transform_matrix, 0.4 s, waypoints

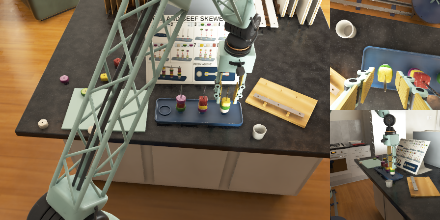R 640 -415 108, 0 0 -100, -4 100 0, 53. Camera -220 -251 1018, 65 6 -76, 9 -100 -1
matrix: -0.999 -0.035 0.001 0.640 -0.035 0.999 0.001 -0.415 -0.001 0.001 -1.000 0.108; gripper: 0.053

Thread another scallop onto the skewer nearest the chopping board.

matrix: -0.994 -0.104 0.026 0.638 -0.105 0.994 -0.028 -0.406 -0.023 -0.031 -0.999 0.200
